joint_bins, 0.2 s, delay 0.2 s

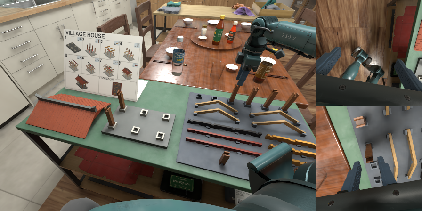R joints 106 75 -111 66 -84 87 -58, 442 -589 139, 0 1 -100, -75 66 0, 34. L joints 129 63 -111 107 -70 98 -103, 410 312 278, 1 1 -100, 58 -82 0, 110. Torso joints 315. Base. Head -26 43. Camera 104 -36 498, 66 -32 -68, -44 -90 0

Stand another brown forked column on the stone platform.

124 128 128 128 129 124 128 79 128 128 128 128 128 128 128 255 128 128 128 128 128 128
